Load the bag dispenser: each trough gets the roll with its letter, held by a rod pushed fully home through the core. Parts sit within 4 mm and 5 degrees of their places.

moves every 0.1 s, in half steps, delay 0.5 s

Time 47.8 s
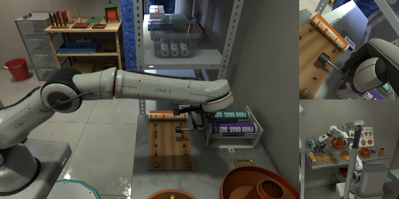C536 R551642395517599500499500600008t522550677i534580678m509580679r486561580l469560572e442571360

R496494499500500498500
R490480498501500494500r499501505l501499505
R484466498501500488500r500500503
R468460496500500482500r500500503l501500502
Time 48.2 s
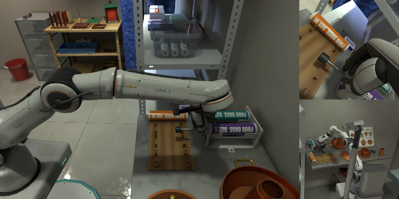C536 R551642395517598500499500600020t522545677i534587678m509588678r486560583l469559575e442571360

R452464494499500477500r500499502
R443478490498502473500
R437492489498502473500
R431500489500500473500
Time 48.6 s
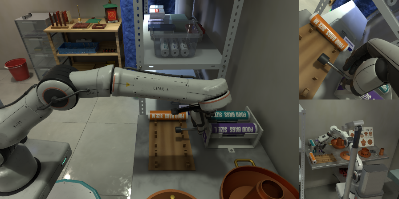C536 R550640395520598500499500600022t522545677i534588678m509588678r486558591l469556583e440569360

R424502490501500471500
R422502489499502469500
R423504487499502469500
R439514489498500473500
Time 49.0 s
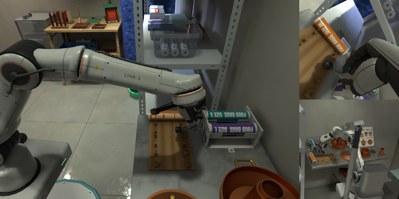C536 R541633394538592499500501600022t522545677i534588678m509588678r486557593l470556584e423551360

R465530493499498479500
R493534496499500485500
R519522497498500493500
R538508497
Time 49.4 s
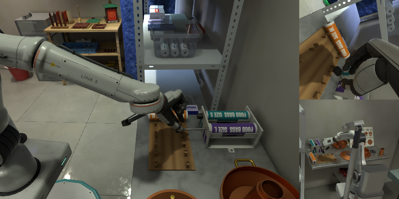C536 R528633392557582499502500600022t522545677i534588678m509588678r486557593l470556584e400539359

R552500498500500500500
R560498498
R568498498
R565498497
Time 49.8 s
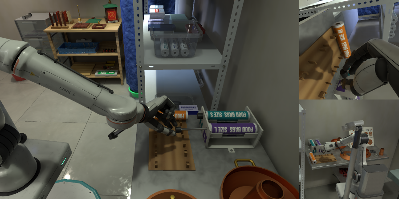C536 R522638390571571498502500600022t522545677i534588678m509588678r486557593l470556584e390536359

R552498496
R540498497m500501500
R533500498
R529500499
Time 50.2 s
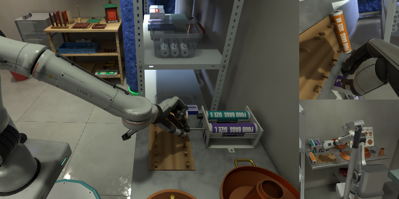C536 R534639390570571498502500600022t522545677i534588678m509588678r486557593l470556584e399539359

R527498498
R521500499
R509500498m501502500
Rm501503501
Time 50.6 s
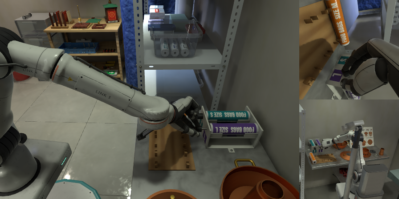C536 R545638390570571498502500600022t522545677i534588678m509587678r486557593l470556584e409543359

Ri499501501
R504500499m500503502
R502494499t500495500i498507501m500509502
R496484499t500490500i499514500m500516501
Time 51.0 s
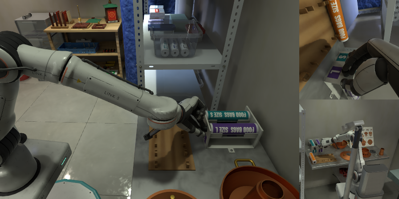C536 R550638390570571499502500600021t522545677i534587678m509586677r486557593l470556584e414546359

R483472502t500485500i498516499m500523500
R460464503t500486500i498520499
R437458505i500510500m500506500
R425446510i501503500m500498500
R424440514i502497500
